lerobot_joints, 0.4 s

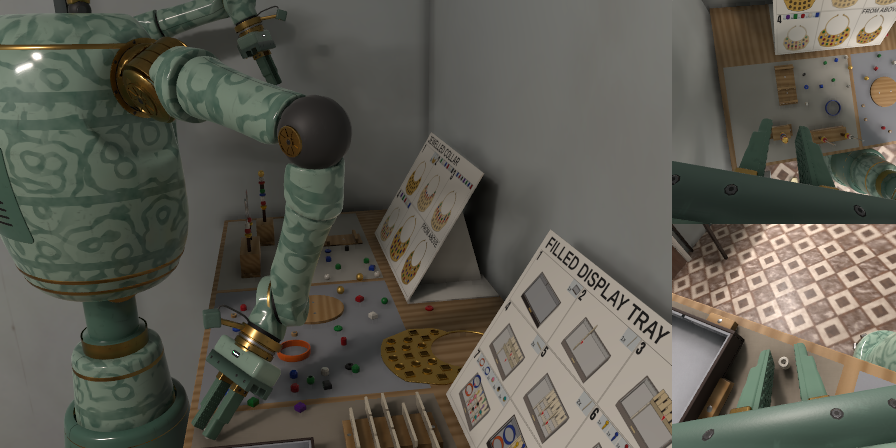R joints 31 86 -114 113 -122 60 -160, -78 -431 19, -70 7 -71, 10 99 -1, 23. L joints 99 33 -79 81 -113 99 -41, 557 124 408, 19 -34 -92, -86 -50 0, 26. Torso joints 454. Base. Camera -505 -1140 591, 67 67 -32, 70 -71 -4
{"right_j1.pos": 30.9, "right_j2.pos": 85.7, "right_j3.pos": -113.8, "right_j4.pos": 113.4, "right_j5.pos": -122.3, "right_j6.pos": 60.3, "right_j7.pos": -159.6, "right_grip.pos": 21, "left_j1.pos": 99.5, "left_j2.pos": 32.5, "left_j3.pos": -79.2, "left_j4.pos": 80.8, "left_j5.pos": -112.8, "left_j6.pos": 99.4, "left_j7.pos": -40.7, "left_grip.pos": 24, "t1.pos": 454.5, "forward.pos": 0.0, "left.pos": 0.0, "turn_left.pos": 0.0}

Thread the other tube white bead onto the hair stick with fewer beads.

{"right_j1.pos": 30.9, "right_j2.pos": 85.9, "right_j3.pos": -113.8, "right_j4.pos": 113.2, "right_j5.pos": -121.6, "right_j6.pos": 60.2, "right_j7.pos": -160.6, "right_grip.pos": 7, "left_j1.pos": 99.5, "left_j2.pos": 32.5, "left_j3.pos": -79.2, "left_j4.pos": 80.8, "left_j5.pos": -112.8, "left_j6.pos": 99.4, "left_j7.pos": -40.7, "left_grip.pos": 24, "t1.pos": 454.5, "forward.pos": 0.0, "left.pos": 0.0, "turn_left.pos": 0.0}
